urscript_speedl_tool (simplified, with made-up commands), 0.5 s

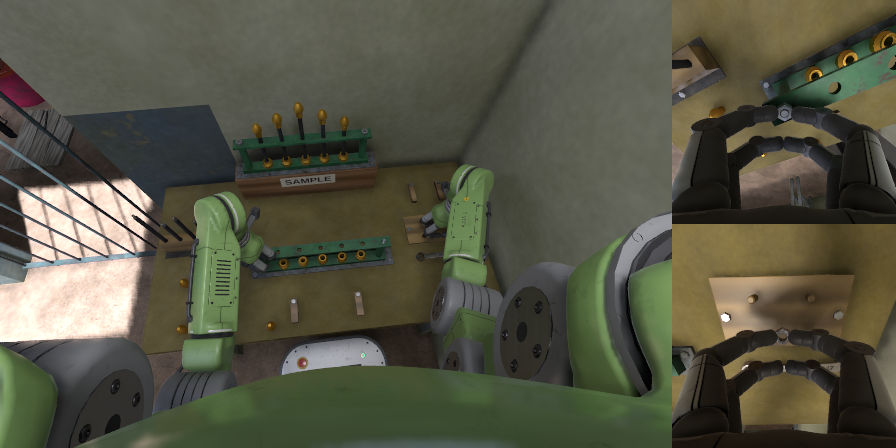R 305 839 379, 0 100 0, 99 0 12, 10, tips 19 -14 131, 18 12 131, -18 9 130, -18 -9 130. L -213 759 260, 0 100 0, 94 0 -34, 12, tips 18 14 130, 18 -14 131, -18 -7 129, -18 7 129. Base. Camera 881, 0 90 43, 100 0 0

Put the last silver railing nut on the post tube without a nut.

right: speedl(in_tool([0.013, -0.151, -0.092, 0.00, 0.00, -0.31]), a=5)
right: rq_move(255)
right: set_thumb([0.000, 0.000, 0.000])
right: set_index([0.000, 0.000, 0.000])
right: set_middle([0.000, 0.002, 0.000])
right: set_ring([0.000, 0.000, 0.000])
left: speedl(in_tool([0.012, 0.027, -0.004, 0.00, 0.01, -1.75]), a=5)
left: rq_move(203)
left: set_thumb([0.000, 0.014, 0.000])
left: set_index([0.000, -0.017, -0.001])
left: set_middle([0.000, -0.023, 0.002])
left: set_ring([0.000, 0.023, 0.002])
set_base([0.000, 0.000, 0.000])
